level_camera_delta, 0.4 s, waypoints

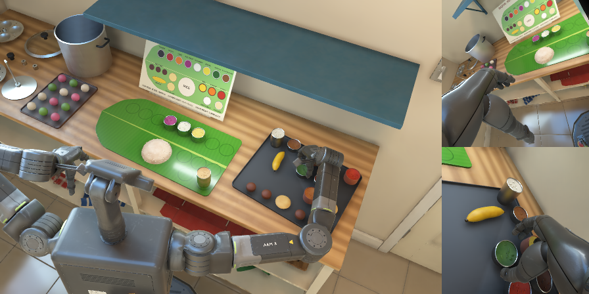R 357 1245 849, 0 100 1, -15 -1 99, 67, tips 15 6 124, 24 88 125, 6 88 125, -10 40 66, -21 39 59. L -393 982 629, 0 100 0, -11 0 -99, 96, tips 15 12 123, 21 -106 124, 4 -106 125, -13 -107 122, -28 -104 102. Base. Camera 1307, 2 80 60, 100 -3 0

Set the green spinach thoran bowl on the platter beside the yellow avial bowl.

R499528499500500500482t500511500i500488500m500488500r500500500l500500500 L500500500
